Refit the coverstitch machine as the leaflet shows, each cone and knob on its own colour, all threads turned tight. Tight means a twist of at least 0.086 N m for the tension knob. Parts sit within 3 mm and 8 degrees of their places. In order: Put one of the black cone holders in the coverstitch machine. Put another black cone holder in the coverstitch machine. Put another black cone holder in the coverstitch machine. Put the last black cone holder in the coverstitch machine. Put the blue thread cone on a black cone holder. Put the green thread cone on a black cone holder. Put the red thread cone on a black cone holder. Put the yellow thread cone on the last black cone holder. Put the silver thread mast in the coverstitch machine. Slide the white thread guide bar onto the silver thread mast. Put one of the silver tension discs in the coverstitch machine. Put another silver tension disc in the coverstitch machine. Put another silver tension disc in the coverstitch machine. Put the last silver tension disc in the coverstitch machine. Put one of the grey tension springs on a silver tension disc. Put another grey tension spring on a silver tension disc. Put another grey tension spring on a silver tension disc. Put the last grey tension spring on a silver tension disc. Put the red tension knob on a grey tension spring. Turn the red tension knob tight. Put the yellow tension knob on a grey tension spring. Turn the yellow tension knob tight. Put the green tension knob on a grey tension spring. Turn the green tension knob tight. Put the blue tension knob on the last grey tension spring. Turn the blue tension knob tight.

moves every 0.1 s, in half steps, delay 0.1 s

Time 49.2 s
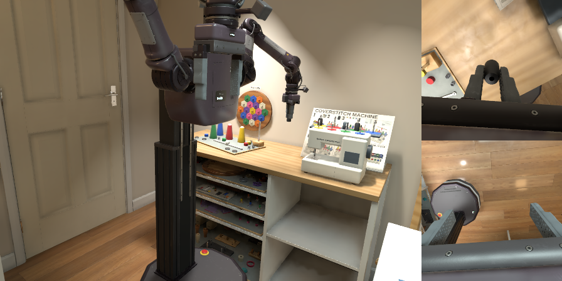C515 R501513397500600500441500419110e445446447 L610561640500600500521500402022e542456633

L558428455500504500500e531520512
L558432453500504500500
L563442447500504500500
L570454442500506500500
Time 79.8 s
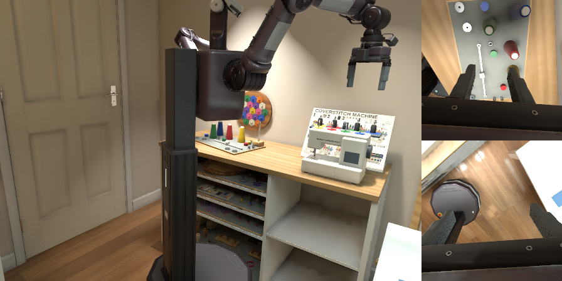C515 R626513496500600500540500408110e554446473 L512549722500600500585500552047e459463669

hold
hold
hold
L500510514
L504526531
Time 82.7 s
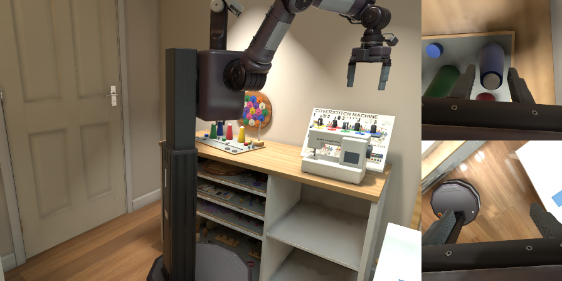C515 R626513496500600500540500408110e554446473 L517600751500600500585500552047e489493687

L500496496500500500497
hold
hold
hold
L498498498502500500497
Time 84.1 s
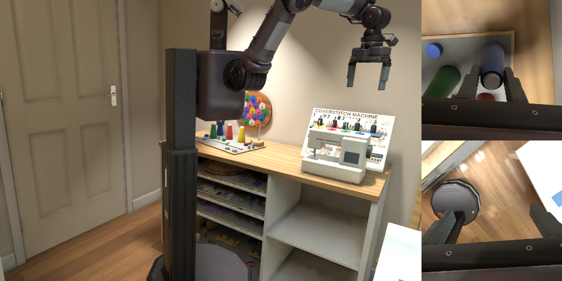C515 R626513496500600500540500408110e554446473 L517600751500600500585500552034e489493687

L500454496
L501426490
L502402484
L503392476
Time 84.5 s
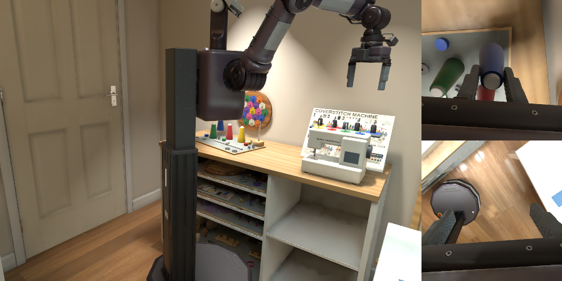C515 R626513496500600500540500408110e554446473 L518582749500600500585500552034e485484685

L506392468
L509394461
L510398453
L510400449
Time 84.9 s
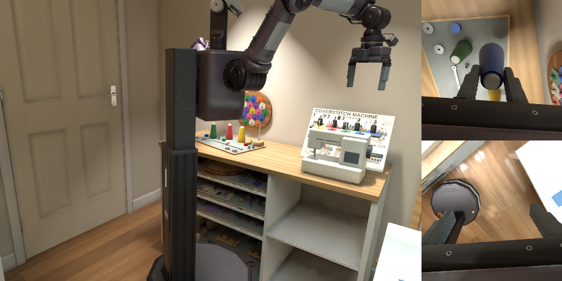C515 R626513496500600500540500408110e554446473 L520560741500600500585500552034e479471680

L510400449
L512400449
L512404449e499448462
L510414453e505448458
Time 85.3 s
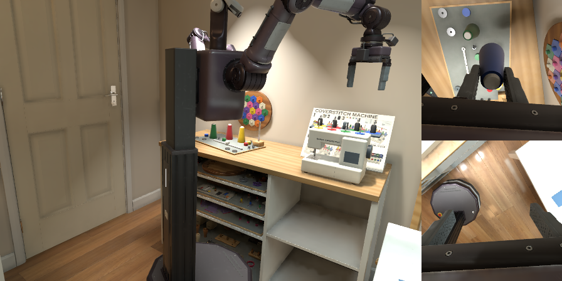C515 R626513496500600500540500408110e554446473 L523541732500600500585500552034e476460672

L509428461e509456463
L505448472
L502466482
L501484490
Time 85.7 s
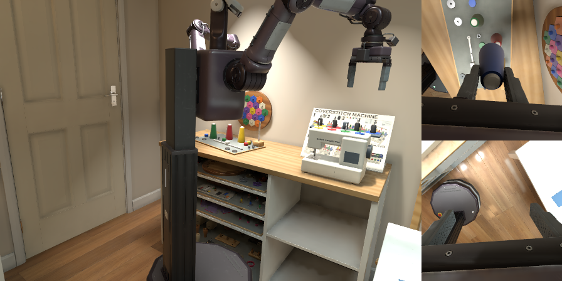C515 R626513495500600500540500408110e554446472 L524529725500600500585500552034e476453666

hold
hold
hold
hold
B500500496
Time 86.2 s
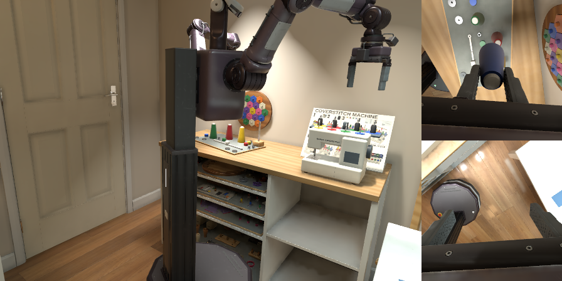C515 R626513496500600500540500408110e554446472 L525529725500600500585500552034e476452665

B500500489
B500500481
B500500473
B500500466
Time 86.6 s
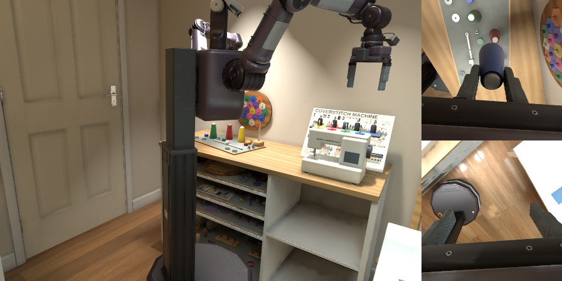C515 R622513488500600500535500406110e549446469 L534529723500600500588500547034e482453666

B500500459
B500501453
B500501447
B500500441
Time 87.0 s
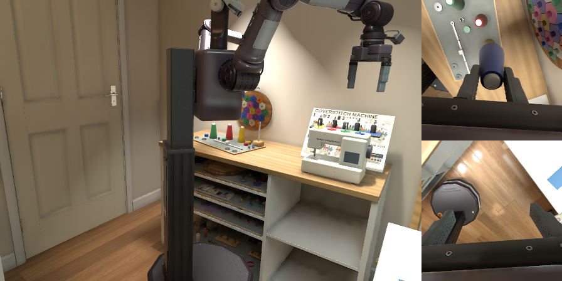C515 R613513473500600500523500403110e536446462 L554529717500600500593500536034e498453667

B501500436
B501501432
B500501428
B500500424
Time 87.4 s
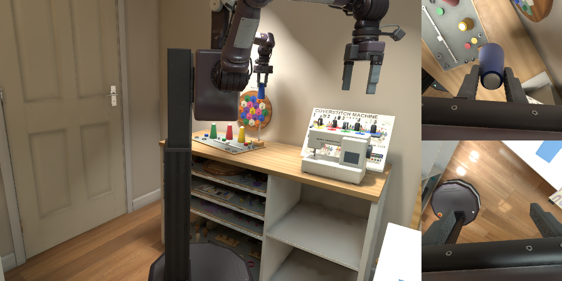C515 R591513447500600500500500400110e516446455 L590529698499600500599501514034e522452663

B500500422
B500501420
B500501419
B501500419
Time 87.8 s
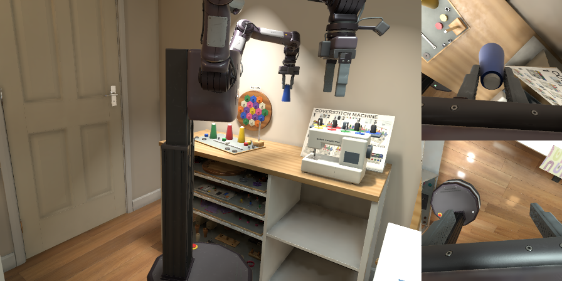C515 R561513426500600500475500403110e490446452 L622529670500600500599500489034e547452652

B501500420
B500501421
B500501423
B500500425
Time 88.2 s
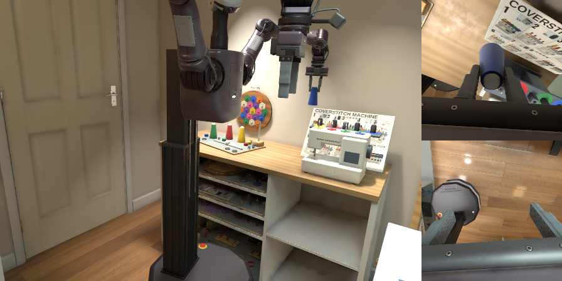C515 R528513413500600500452500412110e465446456 L646529634499600500594501465034e570452636

B500500429
B500501433
B500501438
B500500443
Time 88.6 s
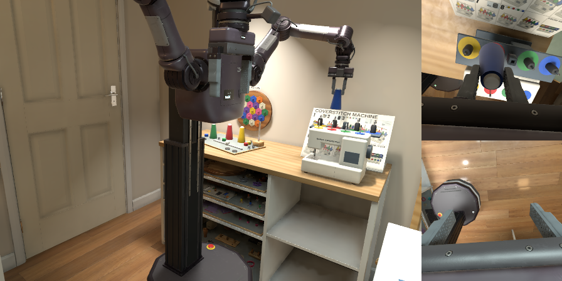C515 R497513409500600500435500424110e445446464 L659529600500600500584501446034e585452618

B500500449
B500500455
B500500462
B500500469
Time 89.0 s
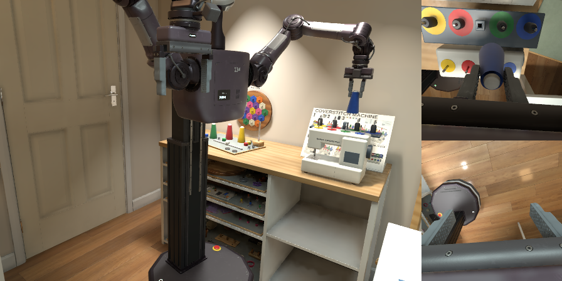C515 R478513409500600500426500433110e432446471 L664529578500600500576501435034e593452604

B500501477
B500501484
B500500492
hold
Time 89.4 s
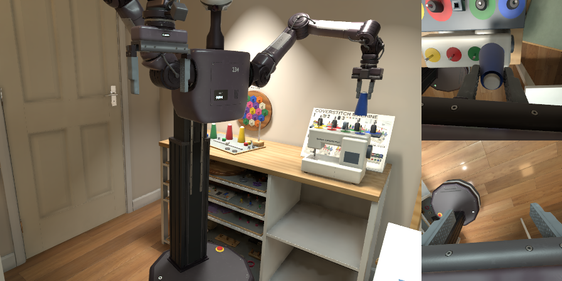C515 R468513411500600500421500438110e428446475 L665529567500600500572501430034e595452598

hold
L515502510
L535508523
L558516534
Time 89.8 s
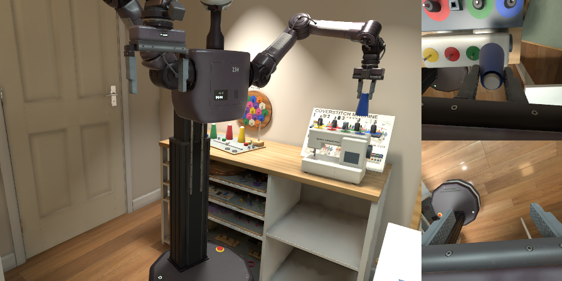C515 R468513411500600500421500438110e428446475 L669530569500600500572500430034e597454596

L573520543498498500500
L573520543
L562516538
L543510528
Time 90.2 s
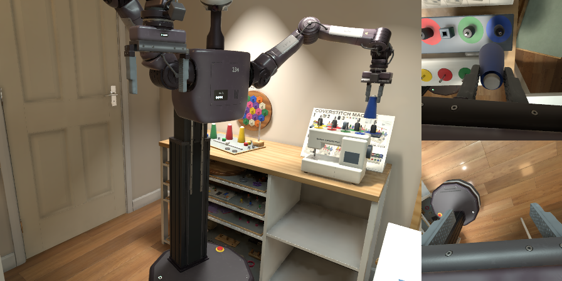C515 R469513411500600500421500438110e428446475 L685534578499600499572500431034e606461587

L524504517
L509500507
hold
hold
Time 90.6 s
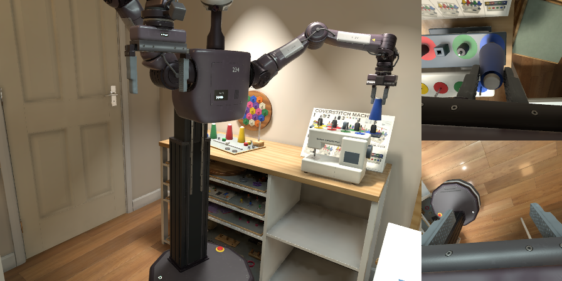C515 R468513411500600500421500438110e428446475 L689535580499600499572500431034e608464584

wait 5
L496498500
hold
hold
L498508500502500498500
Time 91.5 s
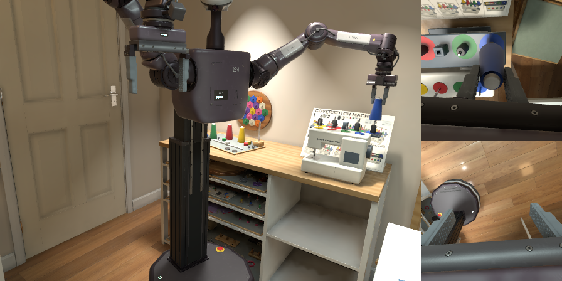C515 R468513411500600500421500438110e428446475 L689536580500600499572500431034e608463584

L498520500
L498530500
L496538500
L496540501
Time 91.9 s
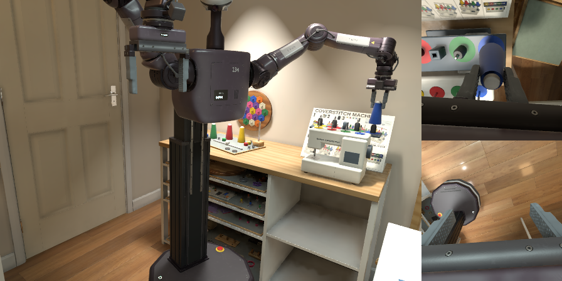C515 R468513411500600500421500438110e428446475 L689543579500600501572500431034e609466587

L498534502
L496528501
L496520500
L496514500
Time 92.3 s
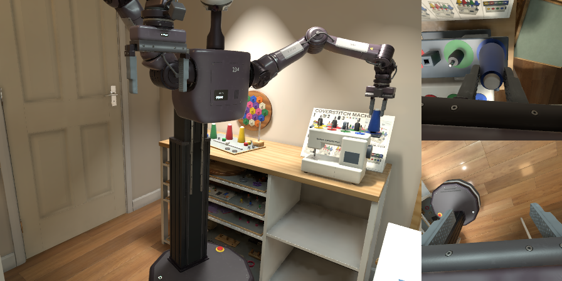C515 R469513411500600500421500438110e428446475 L689550580500600500572500431034e611468589

L496510501
hold
hold
L496498500500500500513
hold
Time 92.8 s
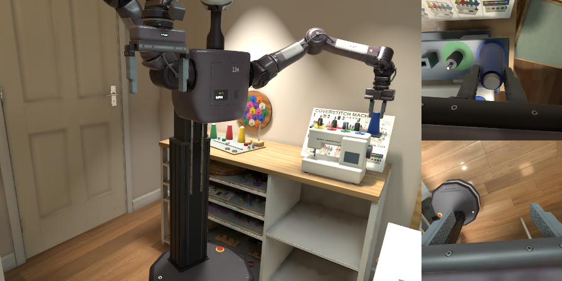C515 R468513411500600500421500438110e428446475 L689551580500600500572500431034e611469590

hold
hold
hold
L498498502
L496496500
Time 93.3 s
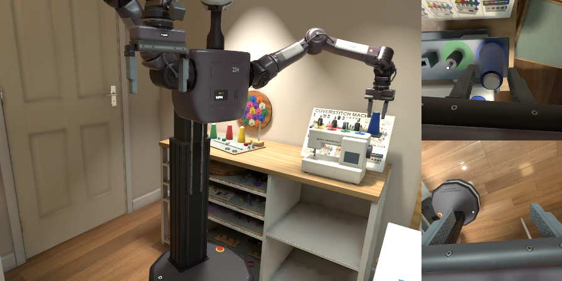C515 R468513411500600500421500438110e428446475 L689551580500600500572500431047e611469590

L487486492
L476474481
L462458467
L451446458
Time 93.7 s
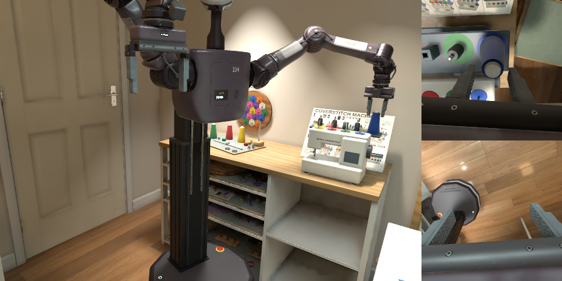C515 R469513411500600500421500438110e428446475 L684546575500600500572500431047e608464591

L451446458
L458454465
L469470476
L480482485
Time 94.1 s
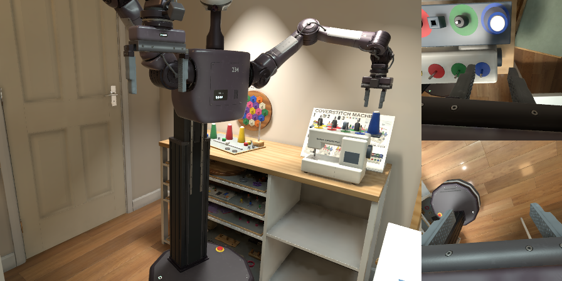C515 R468513411500600500421500438110e428446475 L676537567501600501572500431047e603458592

L491490495
hold
L498498502
hold
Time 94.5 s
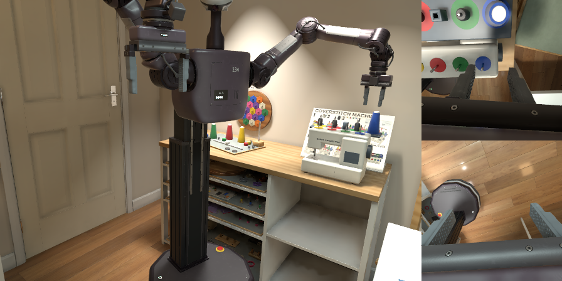C515 R468513411500600500421500438110e428446475 L675536566500600501572500431047e602457592

hold
B500500503
B500499510
B499498519
B499498527
B499497534
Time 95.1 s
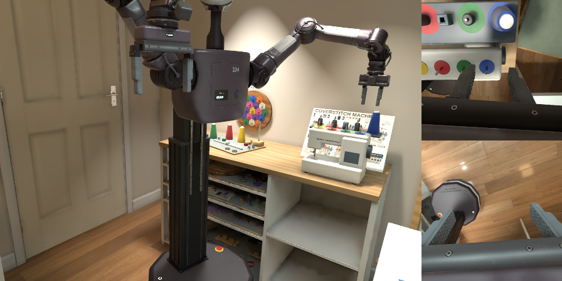C515 R474513410500600500424500435110e432446471 L674536573500600501575500434047e599457598

B499497540
B499496547
B499496553
B499495558
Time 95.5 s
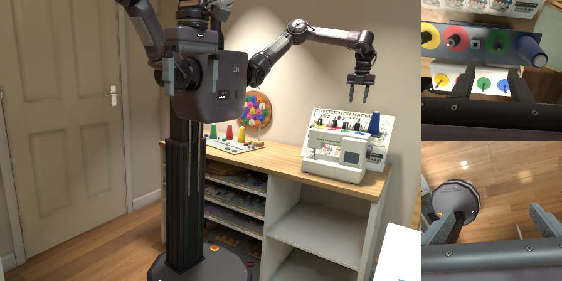C515 R495513408500600500435500424110e443446463 L667536601500600501585500447047e591457612

B498494563
B498494568
B498494572
B499494575
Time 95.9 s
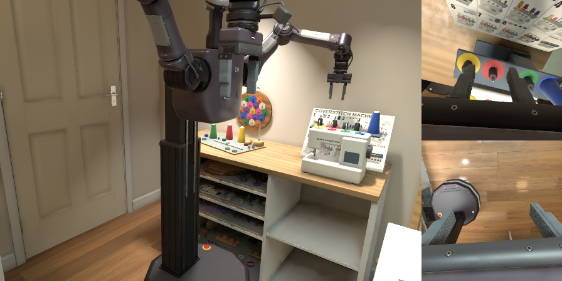C515 R523513411500600500452500412110e461446454 L651535635500600501594500465047e574457630

B498494578
B498493580
B498493580
B498493581
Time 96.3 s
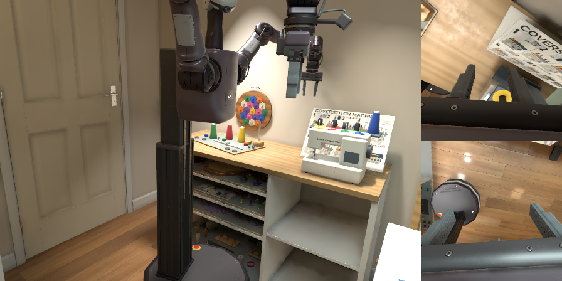C515 R556513422500600500475500403110e484446448 L624536671500600500599500489047e551457647

B498493581
B498493580
B499493578
B499494575
